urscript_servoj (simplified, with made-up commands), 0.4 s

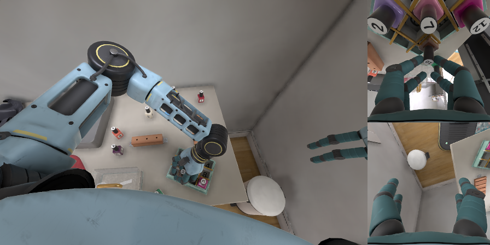R joints 134 96 -116 135 -81 106 131, 317 -366 293, 0 0 -100, 0 100 0, 112, tips 19 -66 131, 19 66 131, -19 66 131, -19 -66 131. L joints 89 6 -118 110 102 -84 135, 229 40 102, -30 41 -86, -81 -58 1, 17, tips 19 16 131, 19 -17 131, -19 -12 130, -19 12 130. Torso joints 777. Base. Camera 119 -14 645, 51 14 -85, 23 -97 -2
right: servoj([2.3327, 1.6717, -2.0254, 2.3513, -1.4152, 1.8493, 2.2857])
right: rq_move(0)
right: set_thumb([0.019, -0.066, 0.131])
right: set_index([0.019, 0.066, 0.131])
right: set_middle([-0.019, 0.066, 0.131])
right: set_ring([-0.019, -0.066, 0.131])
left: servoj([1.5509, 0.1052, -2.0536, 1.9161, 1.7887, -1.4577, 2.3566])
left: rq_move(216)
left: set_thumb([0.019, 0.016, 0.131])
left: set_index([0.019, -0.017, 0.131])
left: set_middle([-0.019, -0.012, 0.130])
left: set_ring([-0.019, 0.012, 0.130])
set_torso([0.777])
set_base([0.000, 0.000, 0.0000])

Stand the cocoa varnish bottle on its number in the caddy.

left: servoj([1.5320, 0.1066, -2.0717, 1.9062, 1.7650, -1.4374, 2.3495])
left: rq_move(252)
left: set_thumb([0.019, 0.011, 0.130])
left: set_index([0.020, -0.008, 0.129])
left: set_middle([-0.019, -0.008, 0.129])
left: set_ring([-0.019, 0.009, 0.129])
set_base([0.000, 0.000, -0.0002])
